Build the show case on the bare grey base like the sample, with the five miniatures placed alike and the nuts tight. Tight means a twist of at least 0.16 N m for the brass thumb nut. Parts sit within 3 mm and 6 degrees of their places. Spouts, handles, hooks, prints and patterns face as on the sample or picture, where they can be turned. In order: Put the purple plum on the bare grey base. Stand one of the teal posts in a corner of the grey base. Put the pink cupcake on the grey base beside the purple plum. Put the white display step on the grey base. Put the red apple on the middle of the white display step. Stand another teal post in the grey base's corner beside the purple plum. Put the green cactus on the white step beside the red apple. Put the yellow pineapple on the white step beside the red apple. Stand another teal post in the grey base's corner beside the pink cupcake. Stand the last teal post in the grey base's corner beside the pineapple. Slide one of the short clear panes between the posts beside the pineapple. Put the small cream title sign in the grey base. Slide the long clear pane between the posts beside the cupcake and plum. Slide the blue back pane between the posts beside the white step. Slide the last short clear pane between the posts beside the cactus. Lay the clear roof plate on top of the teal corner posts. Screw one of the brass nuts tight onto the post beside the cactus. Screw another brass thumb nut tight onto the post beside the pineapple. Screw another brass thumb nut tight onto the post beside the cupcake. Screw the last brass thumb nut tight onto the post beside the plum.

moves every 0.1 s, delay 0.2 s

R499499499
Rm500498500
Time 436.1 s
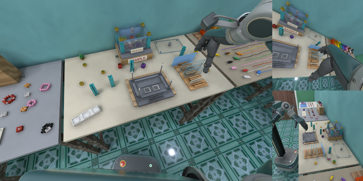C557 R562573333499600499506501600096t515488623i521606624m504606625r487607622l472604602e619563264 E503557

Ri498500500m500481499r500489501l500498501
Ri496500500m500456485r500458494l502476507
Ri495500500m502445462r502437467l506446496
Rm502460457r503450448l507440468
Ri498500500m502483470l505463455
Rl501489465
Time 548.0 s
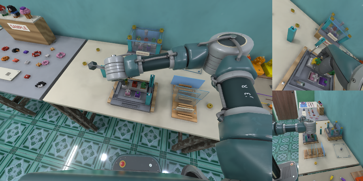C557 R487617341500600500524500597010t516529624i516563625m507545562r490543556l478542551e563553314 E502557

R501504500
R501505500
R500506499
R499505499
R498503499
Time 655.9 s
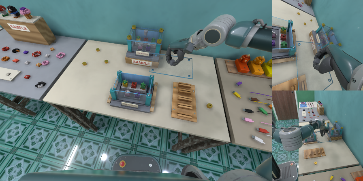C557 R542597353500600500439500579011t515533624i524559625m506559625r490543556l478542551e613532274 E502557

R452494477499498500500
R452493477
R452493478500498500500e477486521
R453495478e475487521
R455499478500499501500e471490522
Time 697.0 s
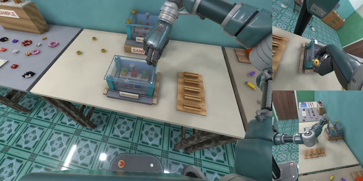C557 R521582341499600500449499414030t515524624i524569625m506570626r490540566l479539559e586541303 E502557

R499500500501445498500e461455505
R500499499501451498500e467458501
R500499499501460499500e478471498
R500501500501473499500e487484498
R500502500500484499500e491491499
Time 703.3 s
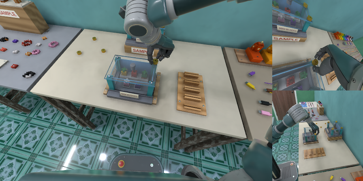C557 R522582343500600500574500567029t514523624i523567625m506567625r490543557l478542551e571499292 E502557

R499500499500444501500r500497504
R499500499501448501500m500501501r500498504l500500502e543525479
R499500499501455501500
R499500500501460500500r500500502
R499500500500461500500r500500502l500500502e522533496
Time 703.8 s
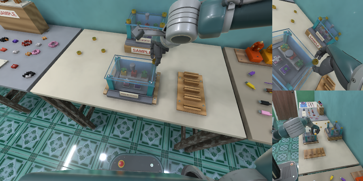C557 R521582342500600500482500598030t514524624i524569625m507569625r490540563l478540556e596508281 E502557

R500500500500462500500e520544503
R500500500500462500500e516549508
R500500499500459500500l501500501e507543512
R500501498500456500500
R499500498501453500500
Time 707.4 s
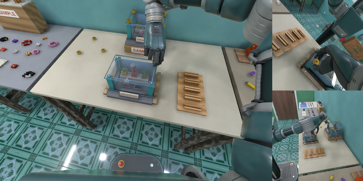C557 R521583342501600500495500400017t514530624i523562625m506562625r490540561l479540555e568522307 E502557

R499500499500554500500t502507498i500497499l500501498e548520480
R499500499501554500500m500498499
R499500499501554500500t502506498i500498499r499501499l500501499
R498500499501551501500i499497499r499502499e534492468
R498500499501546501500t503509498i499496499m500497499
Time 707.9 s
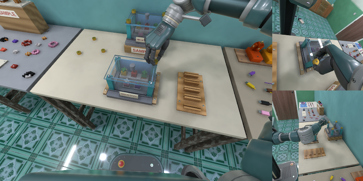C557 R521583342501600500413501451018t514529624i524562625m506563625r491541557l479541552e590528298 E502557

R498500499500542500500t503512498i499495499m500496499
R499500499500538500500t503512497e510481478
R499500499500536500500t503512497m500495498r500501499e507483481
R499500499500535500500t503510498m500496499e506489485
R499500500500533500500t503508498i499496499e505493490
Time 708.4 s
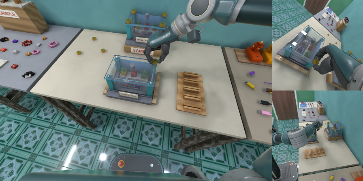C557 R521583343500600500404500529017t514530624i524562625m506562625r490542556l478541551e602520283 E502557

R499500500500529500500t504507498i499497499m500497499e503496494
R499499500500521500500t504506499m500498499e502499497
R499499500500510500500t504506499i499498500r500499501l500500501
Rt504505499r500499502
Rl500500502
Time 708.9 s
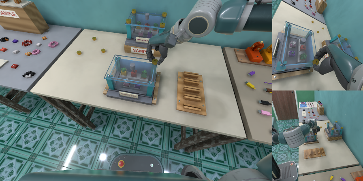C557 R521583343500600500429500571018t514529624i524562625m507562625r490543556l478541551e604517279 E502557

Rr500500502
R499500499500503500500t502504499i500499499m499499499l501499502
R499500499500508500500r500499502
R499500499500514499500m500499500e499499501
R499500499500521499500t503507499i499497500m500498500
R499499500500524500500t504511498i499495499m500495499r500501499l500500499
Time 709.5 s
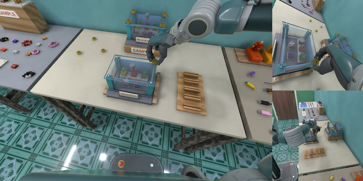C557 R521583343499600500434500575019t514529624i524562625m506563624r490542559l479540554e604516278 E502557

R499499500500523500500t505510498r500501498l500501498
R499500499500523500500t506507499i499496499m500497499r500501497
R499500499500525500500t503501500i499499500m500501500r500500499
R498500499500525500500r500499503l501499502
R498500499500522500500r500499505l501499504
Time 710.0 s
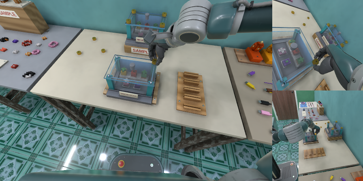C557 R521583343500600500468500595018t513529624i524562625m506562625r490542558l478541553e599512280 E502557

R499500500500516500500i500499500m500499500l500499504
R500500500500508500500r500499503l500499503e493494502
Rr500499502
Rl500500501
Rl500500501
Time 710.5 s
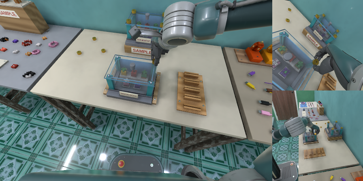C557 R521583343499600500501500600020t513528625i524562626m506563625r490541563l479540557e593507284 E502557

Rt501501500i500499500
R499499499500498499500t500501500i500499500m500499500l500500499
R499498499500495499500t500499500i500501500m500501500l500500499
R499497499501492500500t500498500i500502500m500502500
R499497499501484500500t500497500i500503500m500503500
R499499498500471500500t500497500i500503500m500504500
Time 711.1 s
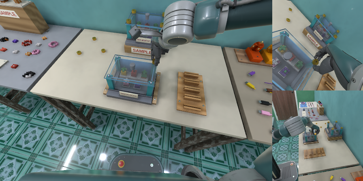C557 R521583343500600500497500600021t513527625i524563626m506563626r490540564l478539557e593507283 E502557

R499500499500462500500t501496500i500507500m500506500r500500501l501500501
R499500499500460500500t502498500i500505500m500504500l501500502
R499499499500461500500t502500500r500500502e518530498
R499499499501461500500e516542505
R500500499501460500500e511545510
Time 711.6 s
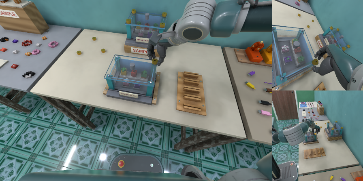C557 R521582343500600500447501585032t514522625i524570626m506570626r490540565l479539558e603515279 E502557

R500501499500459500500
R499501499500456500500
R498500499501450500500
R499500499501446500500e476515530
R499500499500445500500
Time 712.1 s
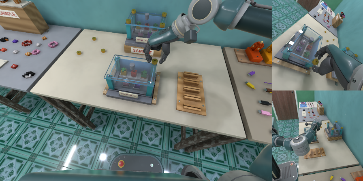C557 R521583343500600499403500525032t515523625i524570626m506570626r490540566l479539559e606534285 E502557

R499499499500445500500e463505533
R499500499501444499500
R499500499501444499500e457501529
R499501499501445499500
R500501499501449498500e461490519
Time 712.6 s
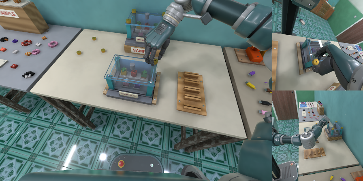C557 R521582342499600500428499431032t515523625i524570626m506570626r490540566l479539559e589539301 E502557

R500501499500457498500e467478511
R500501499500467498500e475473504
R500501499501479499500
R500502500501489499500i500500499e492493501
hold
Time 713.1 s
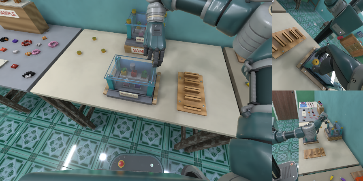C557 R521583342499600499504499400032t515523625i524570626m506570626r490540566l479539559e572532309 E502557

hold
hold
R500502500501500500500t500503499m500499500
Rt500506499i500494500m500493500
Rt500505500i500489500m500490500
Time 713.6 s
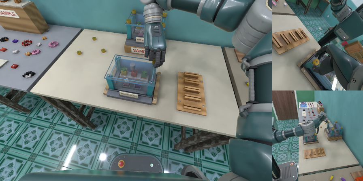C557 R521583342500600499514499401032t515523625i524570625m506570625r490540566l479539559e570530309 E502557

Rm500496500
Rt500498500i499495500m500496500
R499502500501502499500t501505498i499499499m500498499
R499502500501505499500t502515496i498495498m500494498r500500497l500500498
R498501500500509500500t502524493i498489496m500490496
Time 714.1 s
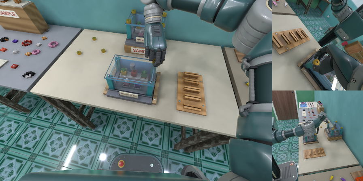C557 R522584342500600500514500401021t515527624i525563626m506563625r490540566l479539559e570530310 E502557

R498501500500513500500t502524492i497487496m499489496r500500497l501500497
R498501499501515500500i497486495m499487495r500500497
R497501499501516500500r500500497l501500498e509499496
R496501499501517500500t505523492m500486495r500500497l500500498
R496501500501518500500i497488496r500500497l500500498
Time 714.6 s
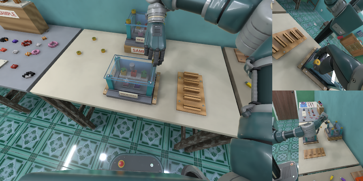C557 R522584342500600499496499400017t513530624i525562625m506563624r490540562l480539556e572531309 E502557

R495501500501518500500t508523492m500487495l500500498
R495502500501517500500t509524492m499486495r500501497l500501498
R495502501501516500500
R494502501501515501500e510499494
R494502501501515501500t511523492m499484495r499501499l500501499
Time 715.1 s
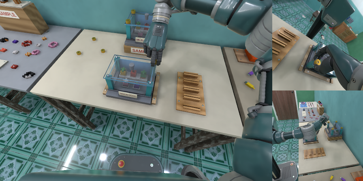C557 R522584342501600499468499405015t510532623i526558625m507565625r491540558l479540553e577531307 E502557

R493502501501514500500t507523491
R493502501501514500500
R495502501501513500500t502523491r500502499l500501499
R495502501501511500500
R494502502501508500500
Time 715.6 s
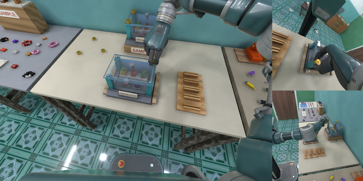C557 R522583342500600499447499415013t513532624i524555623m507565625r490542557l478541551e581530304 E502557

R494502502t506524491
Rt505523492m498485495
hold
Rt503521492
Rt502516495i499496499m499489497
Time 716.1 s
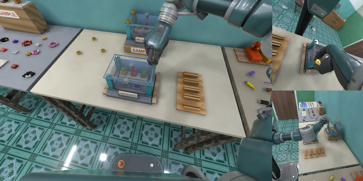C557 R522583342500600499441499419013t514532624i523555623m507565625r490543556l478542551e583531303 E502557

Rt501505499i500499500m500496499
Rt500499500i500501500m500501500
Rt500499500
Rt499499500i499502500m500502500
Rt500498500i499502500m500502501
Rt500494500i500508501m500506501r500499501l500499501
Rt500493500i501513501m499508501r500499502
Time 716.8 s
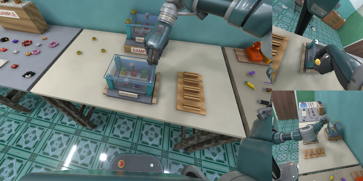C557 R522583343500600499441499419017t514530624i524557624m507567625r490543556l478542551e583531303 E502557

Rt501496500i500515501m499508501r500498506l501498505
Ri499512501m499507501r500499504l500499504
Ri498509501m499505501r500499507l501499506
hold
Rr500499503l501499503
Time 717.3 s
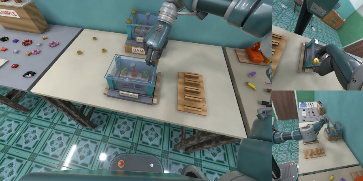C557 R521583343500600499440499420034t515524624i524572625m506573625r490541561l478540555e584531303 E502557

Ri500503501m500502501r500500502
Rm500501501l500500501
Ri501501501
Rm501500501
R499502498501499499500i501500501
R500501498501493499500i501500500m501500500
R500500497500485499500i501499500e489499506
R500500498500473500500i501499500m500499500
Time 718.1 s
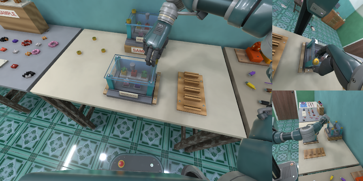C557 R521583343499600500441499419035t515524624i523573626m506574626r490541566l479539560e584531303 E502557

R499500499501463500500i501499500e474500513
R499500499501461499500i500498500m500497500
R499500499501466499500m500497500
R500501499500476500500i500498500m500497500e485498506
R500502500500486499500
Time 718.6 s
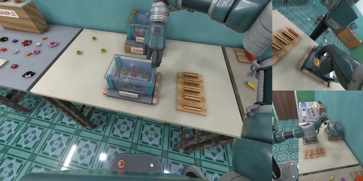C557 R522583342500600500489500401034t515524624i524572626m506573626r490541566l479539560e574530308 E502557

R499502500500493499500
hold
hold
R499502500501501500500i500496500m500497500
Rt500506500i500494500m500492500
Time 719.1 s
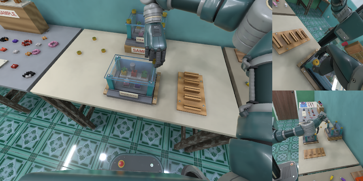C557 R522583342500600499515499401031t515524624i524570626m506570625r490541566l479539560e570530309 E502557

R499502500t500510500i499493499m500490500
Ri499493499m500495500
Rt500499500i499498499m500501500
R498502500501502500500t501510497i499493498m500496498r500500498l500500499
R498502500501506500500t502521493i498488496m499490496r500500497l500500497
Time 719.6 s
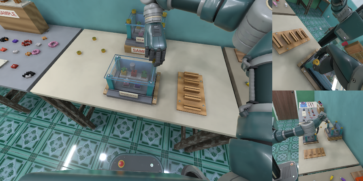C557 R522583342500600499515499401021t515528625i524565626m506563625r490541566l479539560e570530310 E502557

R498501499500509500500t503528489i497484494m499486494l501500497
R498501499500512500500i497485495r500500497
R497501499501515500500i497485495m500485494r500500497l501501498
R496501499501517500500t506526490l500500498
R496501499501518500500r500500497l500500498
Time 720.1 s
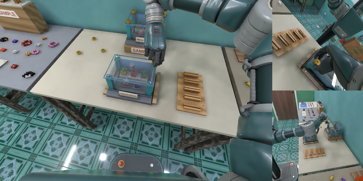C557 R522584342500600499504499400017t513531624i524562625m506564624r490540563l479539557e571531309 E502557

R496501499501518500500t508526490i496487495l500500498e511500495
R496501500501518501500t510526490m499485495r500500497l500501498e511499495
R495501500500518501500e511500495
R495501500501517501500t513526490r499501498l500501498
R494502500501515500500t511526490i497490497m498480493
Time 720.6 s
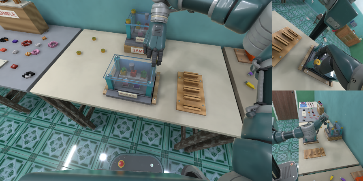C557 R522583342501600500476500403016t509531623i526560625m507565624r490540559l479540553e576531307 E502557

R496502501501514500500
R496502501500514500500t507527489r500501499l500501499
R496502501501514500500t506526490m499484494
R495502501501513500500t506524491i498493497m499485494r500501499
R495502501501511501500t506517495i498496499m499488496r500501499
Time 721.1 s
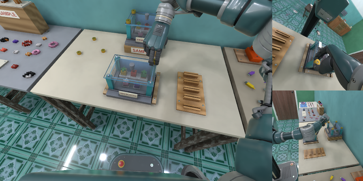C557 R522584342500600499453500412013t515531624i524556624m506564625r490541557l478541551e581531305 E502557

R496502501500508501500
Re501498499
Rt506517495i499496498
Rt506516495i499497498m499488496
Rt505512497i499498499m499491497
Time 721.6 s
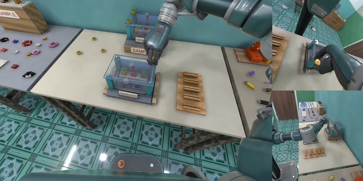C557 R521583342500600499441499419014t514531624i524557625m507564625r490543556l478542551e584531303 E502557

Rt502504499i499499500m500497499
Rt500499500i500500501m500501500
Rt500499500i500501500
Rt500498500i500502500m500502500
Ri500503500m500503500
Rt501495500i500509501m500506501r500499502l500499501
R496502500501501500500t501495500i501514501m499508501r500497503
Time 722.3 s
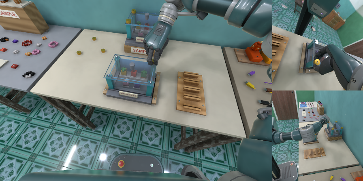C557 R521583342500600499441499419019t514528624i525558624m507566625r490543556l478542551e584530303 E502557

Ri500515501m499508501r500498506l501498505
Ri499513500m499507500r500499504l501499504
Ri498510500m499505501l501499506
Rr500501504
Ri499505501m500502501l500499503
